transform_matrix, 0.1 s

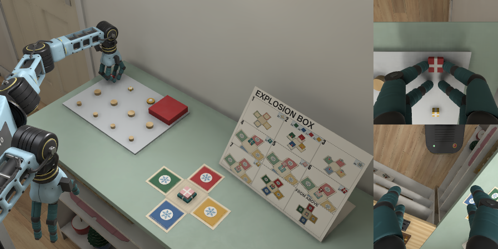R 333 -101 294, 0 0 -100, 0 100 0, 112, tips 19 -66 131, 19 66 131, -19 66 131, -19 -66 131. L 153 760 23, 0 0 -100, 51 86 0, 21, tips 18 18 131, 19 -19 131, -19 -12 129, -19 12 128. Base. Camera 738 -625 1121, -14 72 -68, 98 19 0
right matrix: -1.000 0.000 -0.002 0.333 0.000 1.000 -0.001 -0.101 0.002 -0.001 -1.000 0.294; gripper: 0.112; thumb: 0.019 -0.066 0.131; index: 0.019 0.066 0.131; middle: -0.019 0.066 0.131; ring: -0.019 -0.066 0.131
left matrix: -0.862 0.508 -0.003 0.153 0.508 0.862 0.002 0.760 0.003 0.000 -1.000 0.023; gripper: 0.021; thumb: 0.018 0.018 0.131; index: 0.019 -0.019 0.131; middle: -0.019 -0.012 0.129; ring: -0.019 0.012 0.128
base: 0.000 0.000 0.000

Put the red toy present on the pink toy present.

right matrix: -1.000 0.000 -0.003 0.333 0.000 1.000 0.000 -0.102 0.003 0.000 -1.000 0.294
left matrix: -0.862 0.508 -0.003 0.155 0.508 0.862 0.002 0.759 0.003 0.000 -1.000 0.046; gripper: 0.006; thumb: 0.018 0.013 0.129; index: 0.019 -0.010 0.128; middle: -0.019 -0.011 0.128
